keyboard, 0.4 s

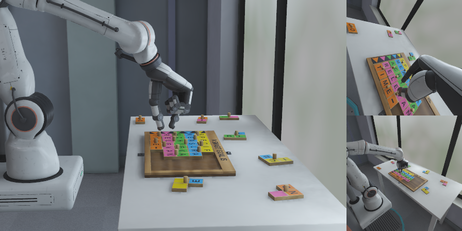R -20 363 1535, -4 100 -5, 80 6 60, 7, tips 22 45 177, 22 87 178, 9 62 105, -14 57 94, -30 55 84. Base. Camera 448, 0 22 98, 100 0 0

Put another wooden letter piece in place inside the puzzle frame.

> a31 w110 i1 q8 l1
